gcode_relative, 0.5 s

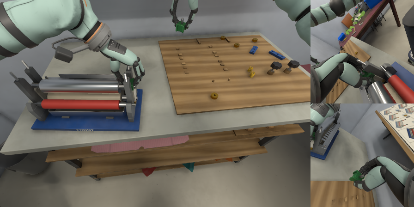R 696 -80 212, 0 0 -100, 50 86 0, 20, tips 12 22 104, 17 54 105, 4 55 105. L 530 72 127, 0 0 -100, 1 100 0, 20, tips 13 -22 104, 18 -54 105, 4 -54 105. Base. Head 0 34. Camera 235 0 400, 62 0 -78, 0 -100 0

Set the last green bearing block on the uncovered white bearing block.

T1 G91 G1 X0.0 Y0.0 Z0.0 A0.0 B0.0 C0.0 S4.7
T2 G91 G1 X0.0 Y0.0 Z0.0 A0.0 B0.0 C0.0 S32.4
T2 M100 (thumb) -2.8 26.1 6.2
T2 M100 (index) 1.1 -20.6 4.4
T2 M100 (middle) 0.3 -13.4 2.4
